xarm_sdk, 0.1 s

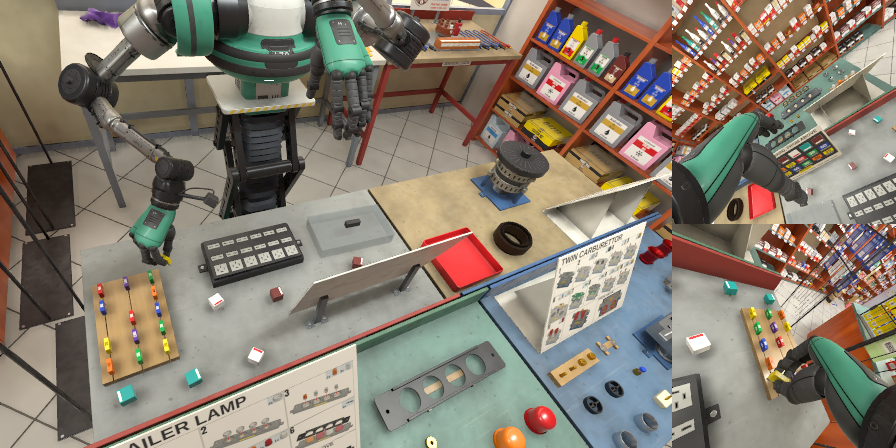R 363 -380 109, 0 -2 -100, 67 -74 1, 4, tips 15 37 125, 23 56 126, 6 55 126, -10 40 57, -21 40 53. L 490 -84 555, 0 0 -100, -100 0 0, 96, tips 15 12 123, 21 -106 124, 4 -106 125, -13 -107 122, -28 -104 102. Base. Camera 940 -365 871, -52 43 -74, 45 87 19
right.set_servo_cartesian([363.3, -379.6, 109.1, 179.5, 0.7, 42.3])
right.set_gripper_position(34)
right.move_thumb(15.2, 36.6, 124.7)
right.move_index(23.4, 55.7, 125.9)
right.move_middle(5.9, 55.3, 126.0)
right.move_ring(-9.6, 40.5, 57.4)
right.move_little(-21.4, 40.1, 52.5)
left.set_servo_cartesian([489.6, -84.1, 554.6, 179.9, -0.1, -90.0])
left.set_gripper_position(850)
left.move_thumb(15.1, 12.0, 123.1)
left.move_index(21.1, -105.7, 124.2)
left.move_middle(4.0, -106.2, 125.3)
left.move_ring(-12.5, -106.9, 121.6)
left.move_little(-28.1, -104.4, 102.2)
base.move(0.0, 0.0, 0.0)

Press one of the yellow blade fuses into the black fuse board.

right.set_servo_cartesian([340.3, -316.5, 107.8, 180.0, 0.6, 68.8])
right.set_gripper_position(0)
right.move_thumb(16.8, 53.6, 119.0)
right.move_index(21.8, 47.1, 122.8)
right.move_middle(5.6, 46.1, 121.8)
right.move_ring(-10.6, 41.5, 56.4)
right.move_little(-21.0, 40.3, 52.4)
left.set_servo_cartesian([490.6, -84.6, 554.6, 179.9, -0.1, -90.0])
base.move(0.1, 0.0, 0.0)
